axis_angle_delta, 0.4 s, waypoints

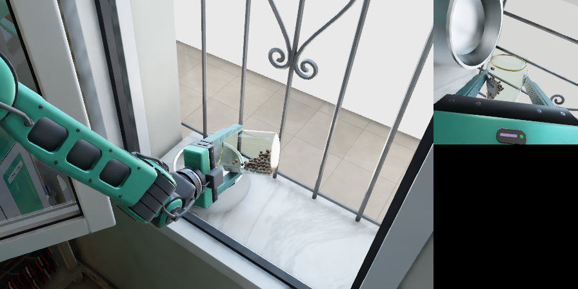R 983 -112 147, 97 0 -25, 24 26 93, 99. Camera 385 -485 840, 58 42 -69, 59 -80 1

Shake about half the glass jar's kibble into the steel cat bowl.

position: 0.0 0.1 0.1; rotation: -0.89 -0.46 0.02 1.1; gripper: 8.9
